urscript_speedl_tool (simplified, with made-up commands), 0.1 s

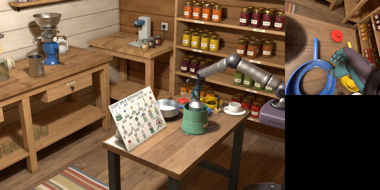R 404 1120 2498, 11 94 -33, -30 34 89, 24, tips 15 28 124, 21 66 126, 4 66 125, -12 66 122, -28 68 109. Base. Camera 1178, 0 39 92, 100 0 0

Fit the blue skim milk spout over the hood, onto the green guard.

speedl(in_tool([0.000, 0.019, 0.040, 0.00, 0.00, 0.00]), a=5)
rq_move(192)
set_thumb([0.000, 0.000, 0.000])
set_index([0.000, 0.000, 0.000])
set_middle([0.000, 0.000, 0.000])
set_ring([0.000, 0.000, 0.000])
set_little([0.000, 0.000, 0.000])
set_base([0.000, 0.000, 0.00])
